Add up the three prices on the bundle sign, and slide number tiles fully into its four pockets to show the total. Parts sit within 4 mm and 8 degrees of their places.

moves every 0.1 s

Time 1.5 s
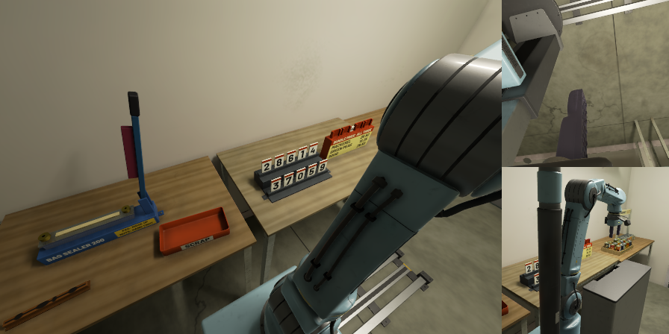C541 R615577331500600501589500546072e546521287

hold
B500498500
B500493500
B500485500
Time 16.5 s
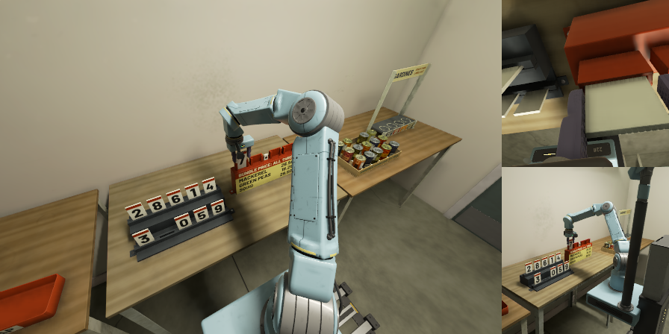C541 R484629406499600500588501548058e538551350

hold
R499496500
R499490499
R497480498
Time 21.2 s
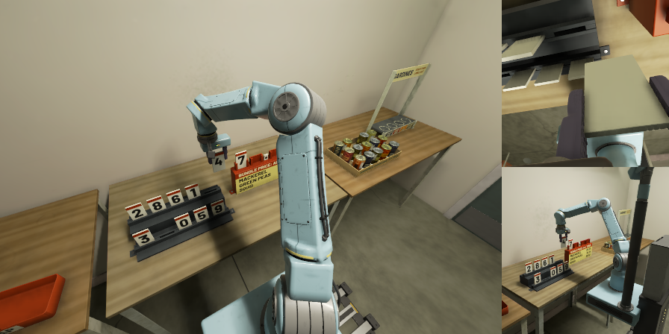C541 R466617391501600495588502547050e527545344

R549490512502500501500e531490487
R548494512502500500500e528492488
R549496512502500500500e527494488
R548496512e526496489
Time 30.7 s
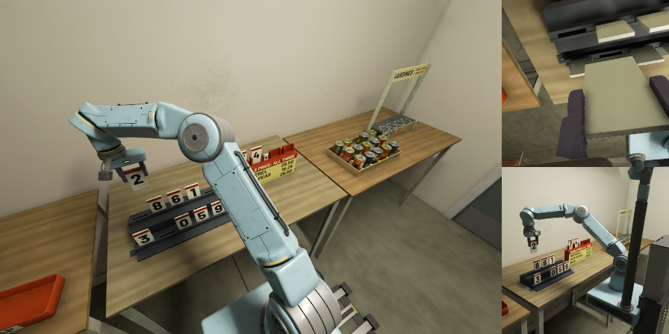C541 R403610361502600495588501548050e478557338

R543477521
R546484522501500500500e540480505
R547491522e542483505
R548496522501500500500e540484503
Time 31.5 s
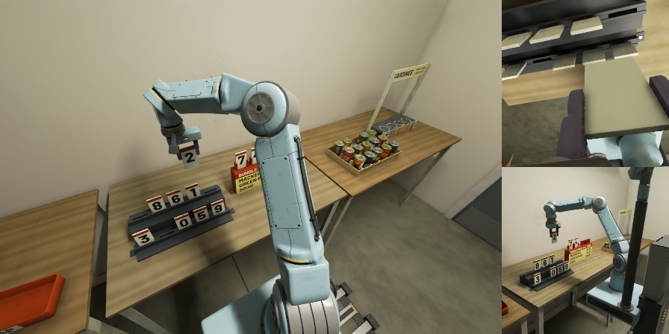C541 R444604380501600497588500548050e511543339

R549500523500500501500
R548500522501500501500
R550500522
R549500522e528497498
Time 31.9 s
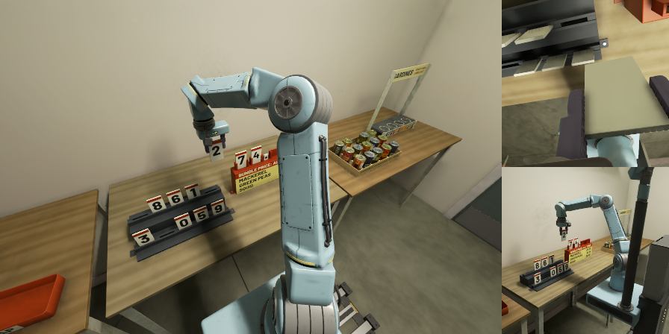C541 R466604390500600498588501548050e525539337

R548500523e527500500
R548500523501500500500e526500499
R549499522
R549500522
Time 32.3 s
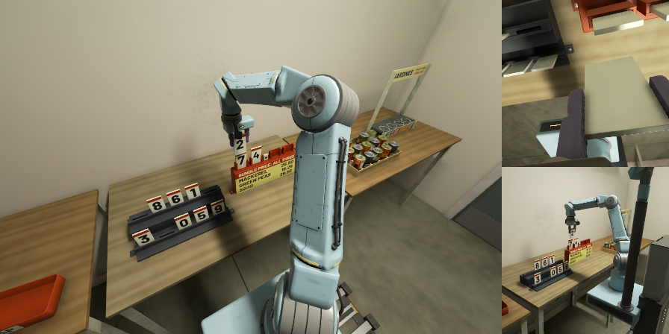C541 R487604400500600499588501548050e536539337

R548500522
R549500522501501501500
R550500522e523507503
R548500523e522510506
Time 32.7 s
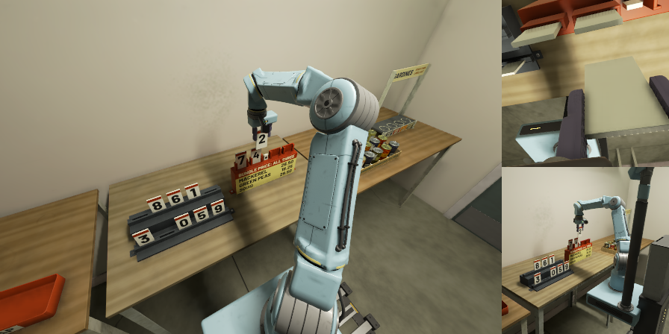C541 R508604409499600500588501547050e545541337

R547502524
R544504524501500500500
R531513523
R518521523
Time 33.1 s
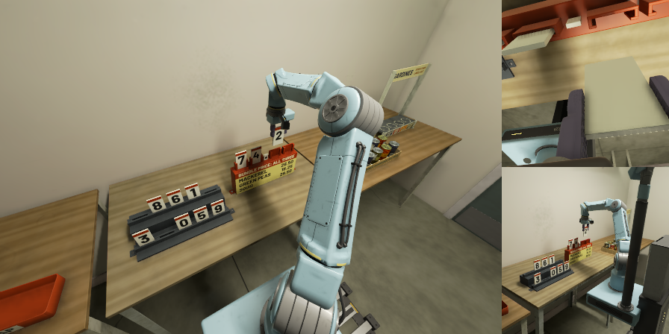C541 R524607420498600501588501547050e552546342

R507522518
R500517511
R498509505
hold
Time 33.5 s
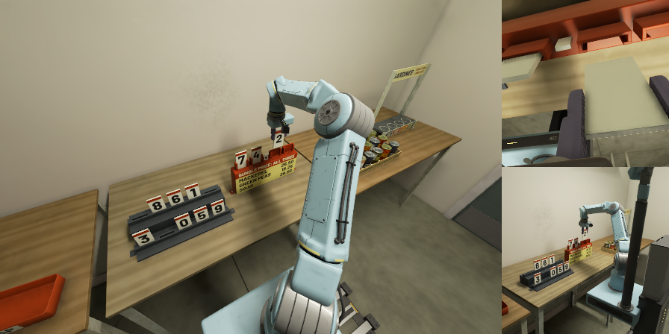C541 R525614424499600501588501547050e552552347

hold
hold
R497504505
R495508508
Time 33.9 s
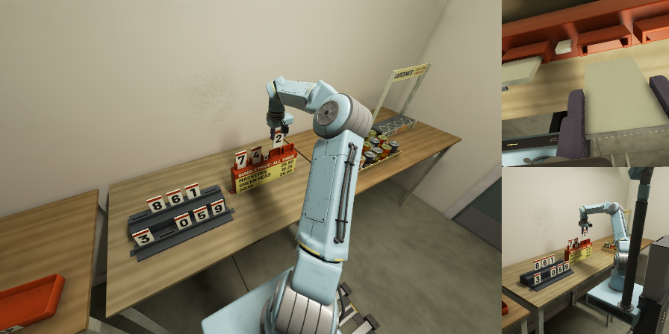C541 R524615426498600501588501547050e552552348

R495511508
R497509504
R499509501
R500510500e505505503
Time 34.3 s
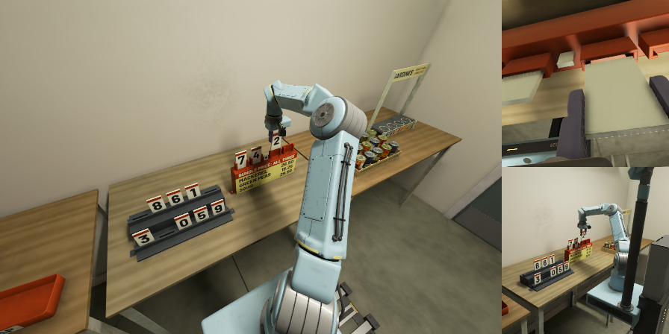C541 R523619427499600501588501547050e551555350

R500513500
R500515500
R499516500
R500516500
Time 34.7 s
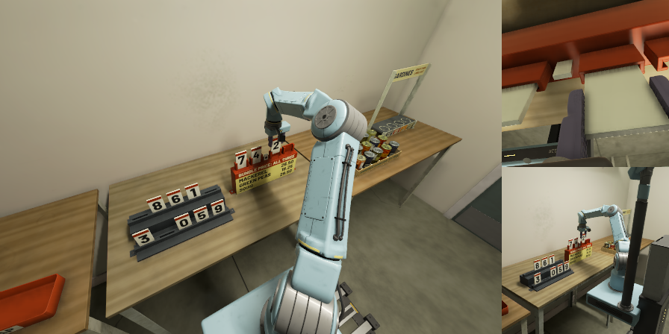C541 R523625427499600501588501547050e553557352

R500514500
R500509500
R500505500
R500503500
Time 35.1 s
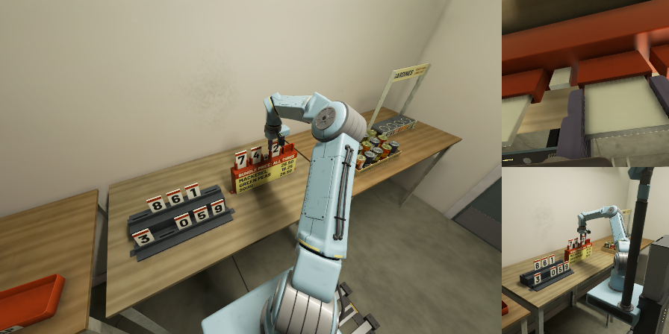C541 R523629427499600501588501547050e554559353

hold
hold
R500500500500499500510
R500500500500499500507
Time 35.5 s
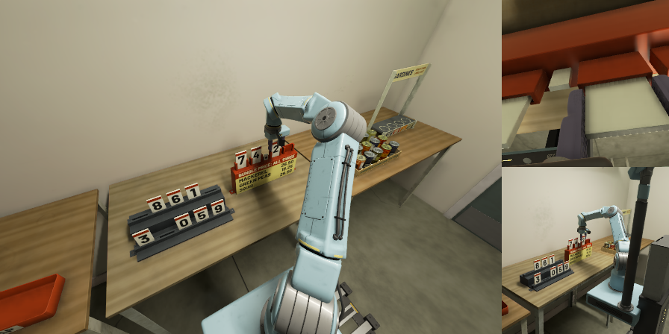C541 R523629427499600501588501548056e554559353

hold
hold
R499499500
R499492499
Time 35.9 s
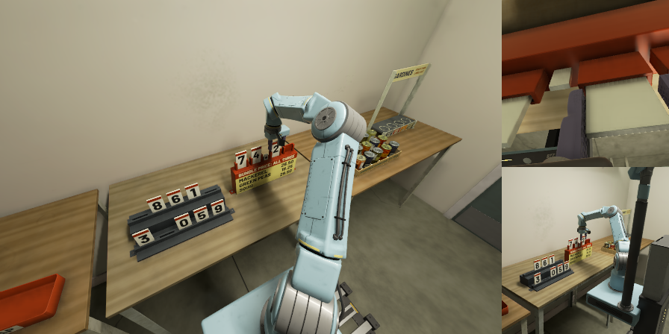C541 R523629427499600501588501548057e553559353

R498482498
R496470496
R492464493
R484471485e494484487
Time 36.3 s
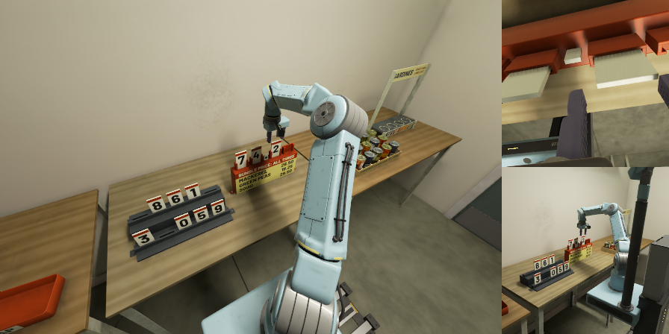C541 R520616425499600501588501548057e551553349

R475484477499501500500
R467501470
R461512466499500499500
R460517464
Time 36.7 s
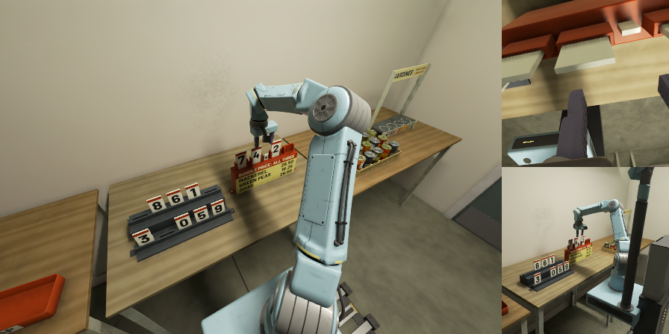C541 R506617411500600500588500547057e547547344

R460518465499500500500e489492494
R460518465499500500500e488495497
R461518465499500499500e485496499
R459518464499500499500
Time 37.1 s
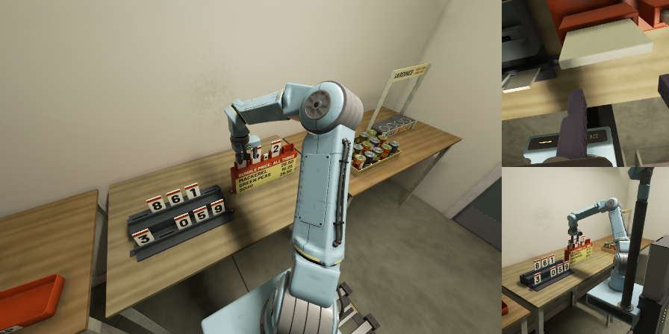C541 R488625396501600499588500547057e541544341

R459518465
R461518466498500500500
R461517465
R461518465499500499500e476503505
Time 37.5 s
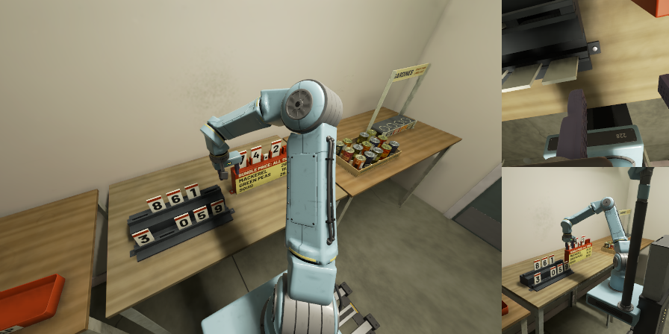C541 R471633381501600497588500547057e532543342

R460518465
R460518466499500500500
R460518465
R463517467499500499500
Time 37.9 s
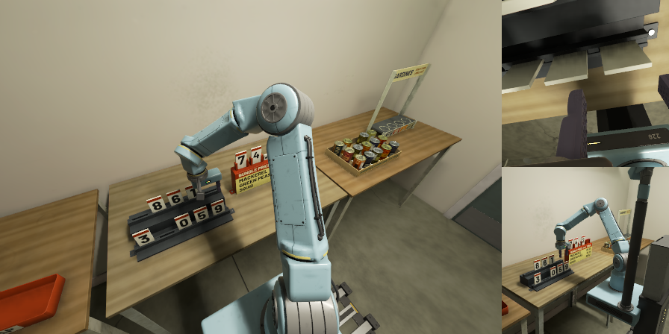C541 R454641365502600496588500547057e519545344

R468515472e473510505
R478514482499500500500
R489513490
R496508496
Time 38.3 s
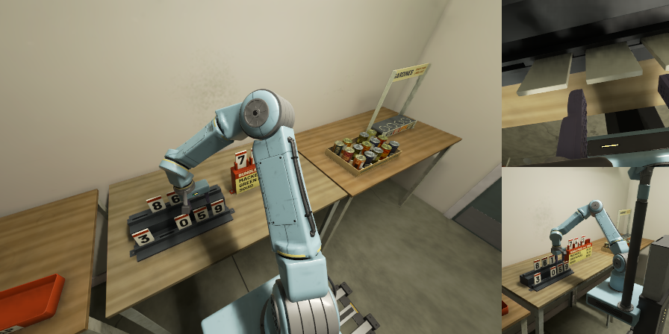C541 R446647358503600495588500547057e510549346

hold
R500500500
hold
R500501500
R500506500
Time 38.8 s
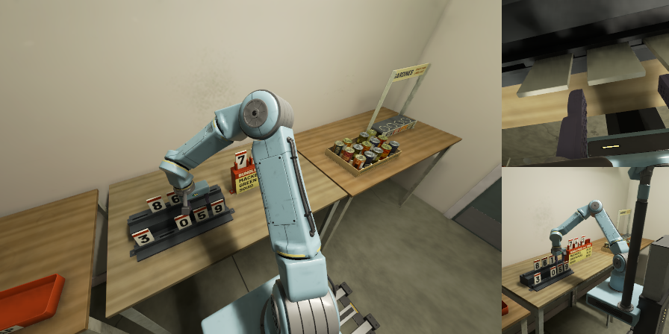C541 R446647358503600495588500547057e510549346

R500512500
R500518500
R500522499500500500496
R501523499
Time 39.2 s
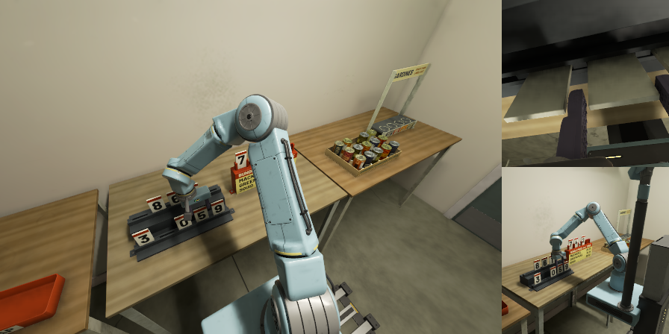C541 R446656358503600495588500547053e507552349

R502520499
R501513500
R500507500500500500460
R501503500500500500460
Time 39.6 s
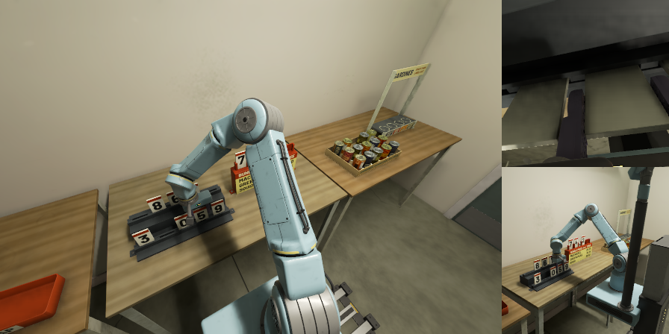C541 R446660358503600495588500547051e505555351

R501501500500500500460
R501501500500500500490
R501501500500500500490
R500501500500500500490
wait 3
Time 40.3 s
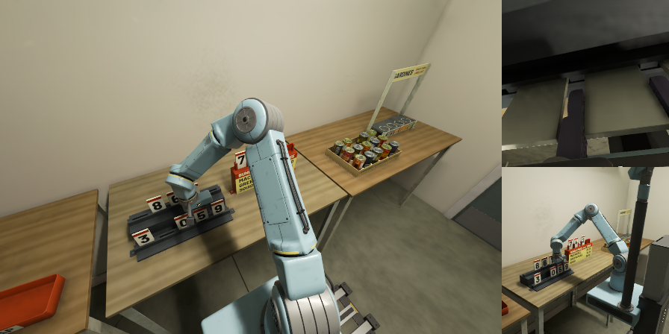C541 R446660358503600495588500547050e505555351

R500494500
R500484501
R500469502e512487492
R501458504
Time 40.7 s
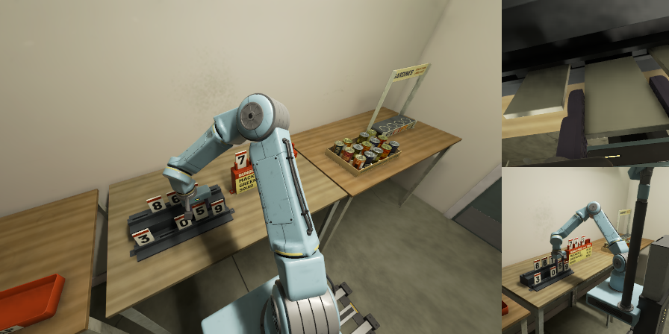C541 R446651359502600495588500547050e508552348

R505453506
R508449509
R515451513
R521454517e524483484
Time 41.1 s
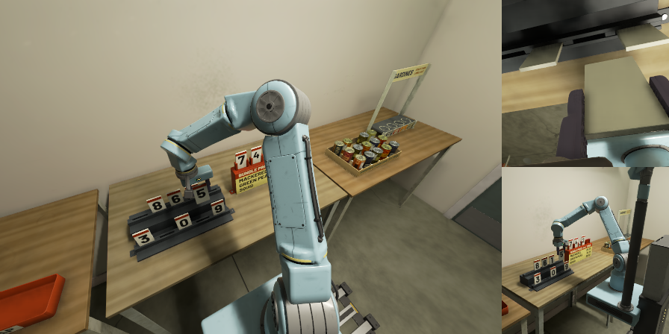C541 R451630363502600495588500547050e516542340

R528461522e526487487
R533468525e525489488
R537476527501500500500e525492489
R541482529
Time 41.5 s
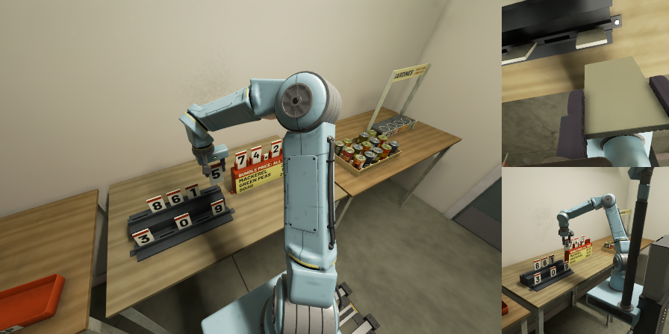C541 R463618373502600496588500547050e527537335

R544489530501500501500
R543494530501500501500
R545497531e524502501
R545498530501500500500e523504503
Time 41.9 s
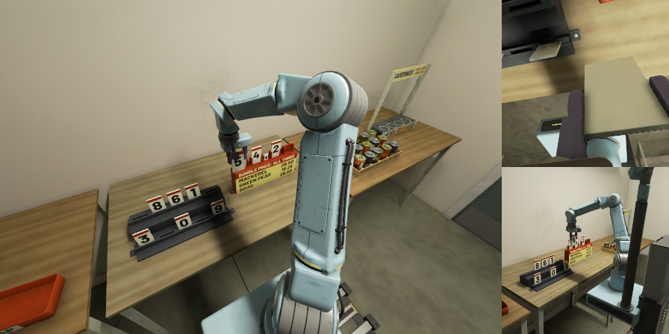C541 R485614387501600497588501547050e537537333

R544499530e522505503
R545499530501500500500e521507504
R544498530501500501500e520508505
R545498530501500501500e519509506
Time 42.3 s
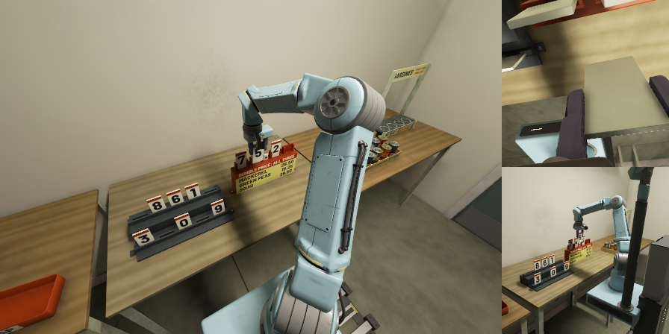C541 R504613400499600498588501547050e547540335

R544498530e518510507
R544499530501500500500e517512509
R543499530502500500500e516513510
R545499530
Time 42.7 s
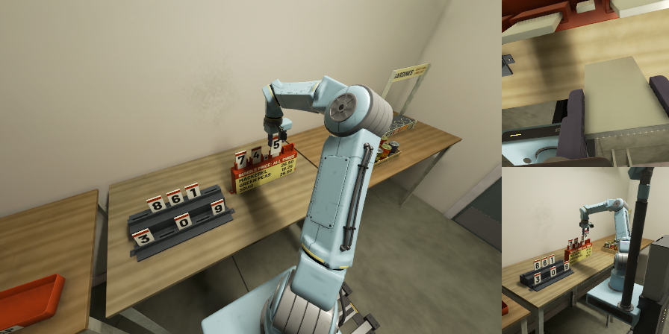C541 R523613413499600500588501548050e554545339

R545498530501500501500
R543498530
R535499530501500500500
R524501529501500500500
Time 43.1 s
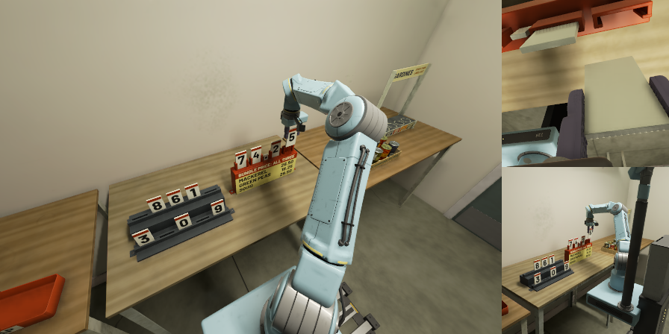C541 R540612426498600501588501548050e558552345

R510503523
R500503518
R497502510
hold
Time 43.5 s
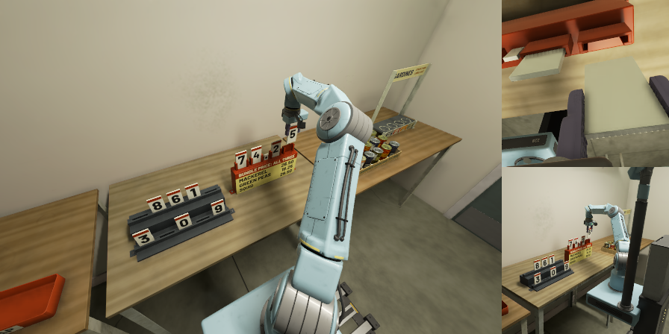C541 R541613433498600501588501548050e556558352

hold
hold
hold
hold
R497504505
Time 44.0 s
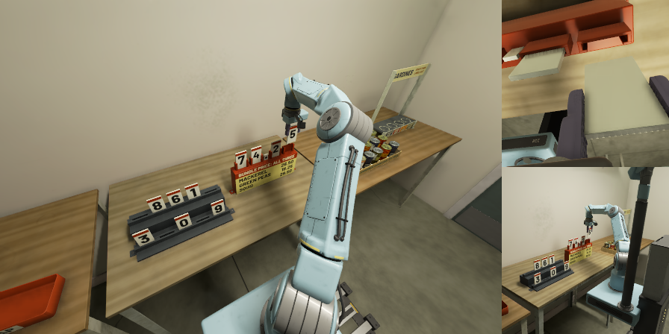C541 R541613433498600501588501548050e556558352

R495509509
R495512508
R497511504e503508505
R499509502
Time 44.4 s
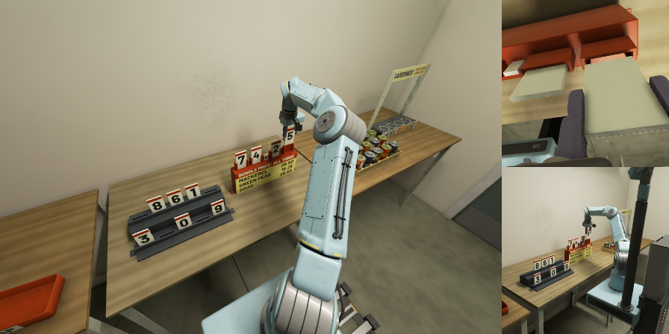C541 R539618436498600501588501548050e556562355

R500510501
R500512500
R500515500
R500517501
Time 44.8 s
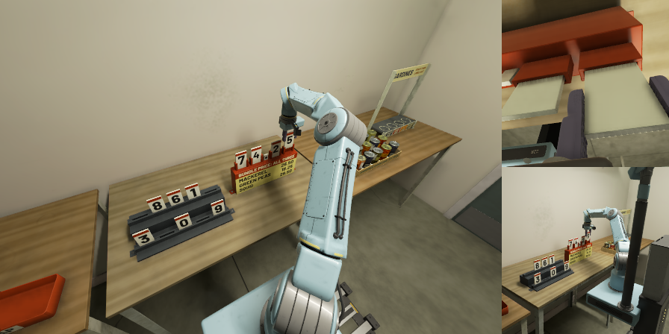C541 R539624436498600501588501548050e557564356

R500516500
R500513500
R500509500
R499506500
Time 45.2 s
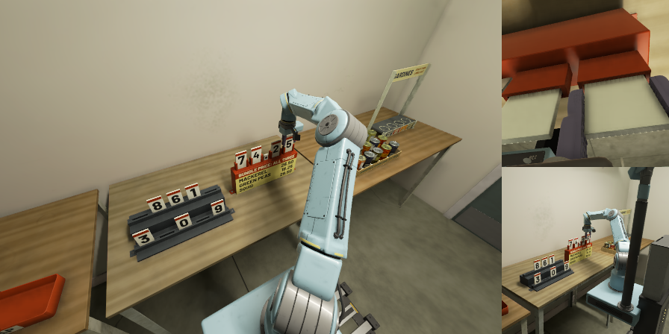C541 R539629436498600501588501548050e558565356

hold
R500501501
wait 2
R500501500501500500510
R500501500501500500507
